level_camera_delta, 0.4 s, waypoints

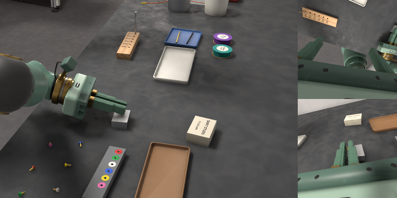R -46 526 781, 96 25 -9, -9 -1 -100, 6. L -61 321 1033, 0 100 0, -9 0 -100, 110. Camera 563, 2 54 84, 100 -3 0

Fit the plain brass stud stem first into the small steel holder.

R500506500501500500498 L500500500
